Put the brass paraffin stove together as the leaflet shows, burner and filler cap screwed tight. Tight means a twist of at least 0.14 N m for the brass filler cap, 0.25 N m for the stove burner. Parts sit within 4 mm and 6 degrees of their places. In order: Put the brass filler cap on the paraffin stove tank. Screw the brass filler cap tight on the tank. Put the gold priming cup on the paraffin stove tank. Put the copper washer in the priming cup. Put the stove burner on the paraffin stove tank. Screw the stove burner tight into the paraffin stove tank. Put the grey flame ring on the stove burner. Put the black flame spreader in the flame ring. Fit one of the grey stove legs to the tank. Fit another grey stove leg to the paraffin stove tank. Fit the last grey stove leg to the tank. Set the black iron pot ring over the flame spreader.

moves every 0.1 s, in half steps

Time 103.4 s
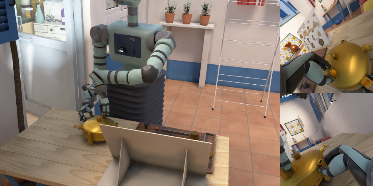C523 R439690588557536426421500439014t512525605i517551605m503552606e438673708 L459677581500600500447501585021t512479605i520447605m505445605e517621583

Lt501487496i498506498m500506497
Lt500495499i499502499m500502499
Lt500501500i500499500m500499500
Lt500501500i501499500m500498500
Lt500501500i501498500m500498500
Lt500502500i500497500m500498500
Lt500505500i500493500m500494500
Li499493500m500494500
Lt501502500
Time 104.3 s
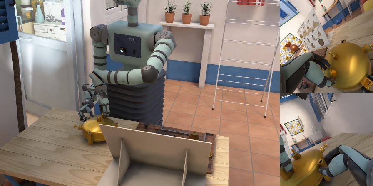C523 R439690588557536426421500439014t512525605i517551605m503552606e438673708 L459677581500600500447500585034t512486605i520439605m505438605e517621583

Lm501498500
L501498503500494500500i500499500
L503498504500466500500t500499500
L503498504500434500500
L502496501500410500500
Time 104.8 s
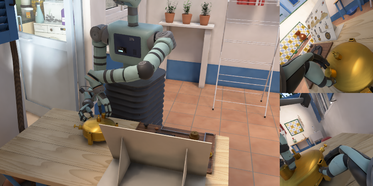C523 R439690588557536426421500439014t512525605i517551605m503552606e438673708 L460678581500600500421500562035t513485605i520437605m506437605e511615583

L501494503500396500500
L501494503500392500500
L502494501500392500500
L502496501500392500500
L501496503502394501500
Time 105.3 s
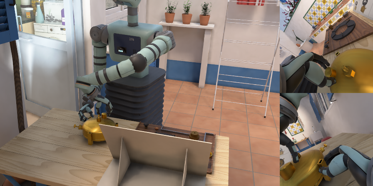C523 R439690588557536426421500439014t512525605i517551605m503552606e438673708 L460677582501600500407500464035t513485605i520437605m506437605e502607586

L501496503502394501500
L502498501500392500500e540518482
L502498501500394500500e563528478
L504498502502396501500e578532474
L504498502501404503500
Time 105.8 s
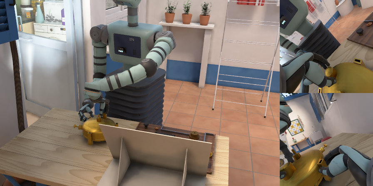C523 R439690588557536426421500439014t512525605i517551605m503552606e438673708 L459677582501600500481501402035t513485605i520437605m506437605e515611580

L502498501499418502500
Rt503522492m501493497 L502496501499452502500
L501496503501486503500
hold
hold
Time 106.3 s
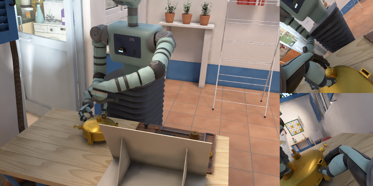C523 R439690588557536426421500439014t513525605i517551605m504552606e438673708 L459677582500600501511501401035t513485605i520437605m506437605e525613577

hold
Lt500497500i500503500m500503500
Lt500494500i500505500m500505500
Li500505500m500505500
Lt500495500i500505500m500505500
Lt500500499i500505500m500505500
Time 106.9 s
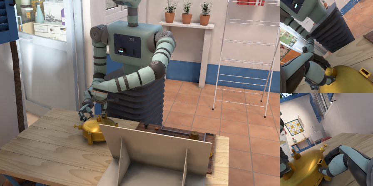C523 R439690588557536426421500439014t513525605i517551605m504552606e438673708 L459677582500600501511501401024t513480605i520443605m506443605e525613577

Li500505500m500505500
Lt500498500i500501500m500501500
L502498501t501489498i499504499m500503498
Lt502480495i498508497m499507496
Lt502476492i498511496m499510495
L501498503500502500500
L501498503500516500500i499512496
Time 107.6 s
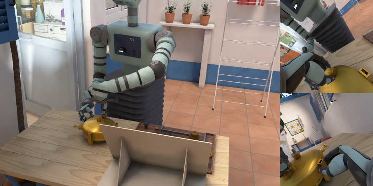C523 R439690588557536426421500439014t513525605i517551605m504552606e438673708 L459677582500600501508501400020t513478604i520444605m505445604e525613577

L501498503500530500500
L501498503500536500500m500510497
L501498503500538500500
L501498503498542499500
L501498503498546499500
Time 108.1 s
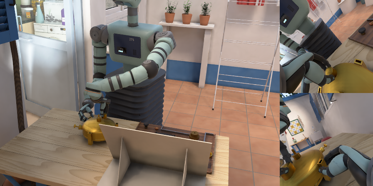C523 R439690588557536426421500439014t513525605i517551605m504552606e438673708 L459677582500600501472501404020t513478604i521445605m505446605e517613580

L503498504500548500500
L501498503500548500500
L502498501498544499500
L504498502498540499500
L504498502500538500500t497478492m500508496
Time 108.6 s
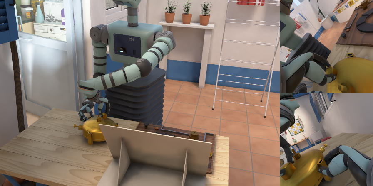C523 R439690588557536426421500439014t513525605i517551605m504552606e438673708 L459677582500600500435501424019t517478604i521445605m505447605e508612583

L502498501500536500500
L502498501500522500500
hold
Lt495478492m501507497
hold
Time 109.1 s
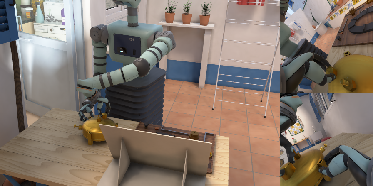C523 R439690588557536426421500439014t513525605i517551605m504552605e438673708 L459677582501600501426501433019t517477604i521444605m505447604e506612584

Lt496483495i498509498m500505498
Lt498494499i499503499m500502499
Lt500501500i500499500m499500500
Lt500501500m500499500
Lt500501500i501498500m500498500
Lt500502500i500498500m500497500
Lt499505500i500494500m500493500
Lt497506500i499496500m501491500
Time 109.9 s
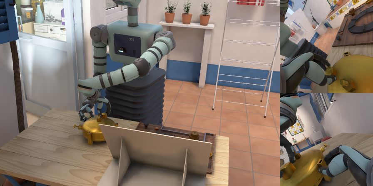C523 R439690588557536426421500439014t513525605i517551605m504552605e438673708 L459677582501600501426501433027t517481604i521440605m504443605e506612584

Lt497504500m501494500
Lt497501500
hold
hold
L501496503500506500500
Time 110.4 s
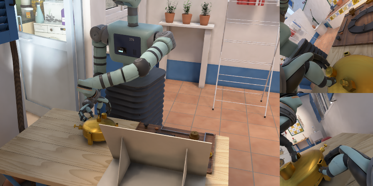C523 R439690588557536426421500439014t513525605i517551605m504552605e438673708 L459677582501600501426501433035t513485604i520437605m505437605e506612584

L501494503500512500500
L501494503500520500500
L501492503500528500500
L501490503500532500500
L502490501498534499500
